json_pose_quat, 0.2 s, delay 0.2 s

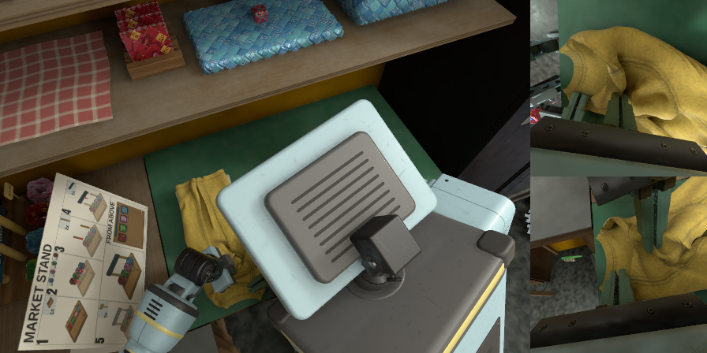R 332 120 18, 29 65 -70, 92 -40 2, 4. L 405 135 34, -5 -34 -94, 97 -23 3, 3. Base. Camera 127 216 980, 40 -33 -86, -70 -72 -4
{"right": {"position": [0.332, 0.120, 0.018], "rotation": [0.204, -0.771, -0.508, -0.325], "gripper": 0.004}, "left": {"position": [0.405, 0.135, 0.034], "rotation": [0.120, 0.775, 0.608, -0.125], "gripper": 0.003}, "base": [0.000, 0.000, 0.000]}

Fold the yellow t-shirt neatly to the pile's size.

{"right": {"position": [0.332, 0.120, 0.020], "gripper": 0.012}, "left": {"position": [0.399, 0.137, 0.034], "gripper": 0.031}}
